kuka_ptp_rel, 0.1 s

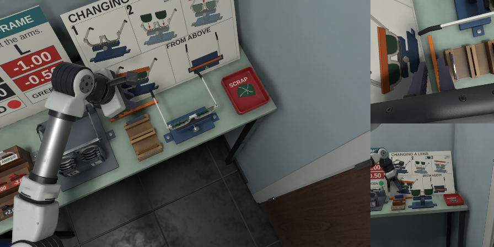R joints -37 87 72 75 81 90 45, 860 -71 76, 5 -41 -91, -99 -12 0, 19. Torso joints 571. Camera 505 -102 880, 30 -10 -95, -31 -95 1

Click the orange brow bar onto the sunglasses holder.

PTP_REL {A1 -0.20, A2 -1.00, A3 0.34, A4 0.42, A5 0.78, A6 -0.52, A7 0.14}
GRIP(15.8)
SET_torso({t1 -1.9})
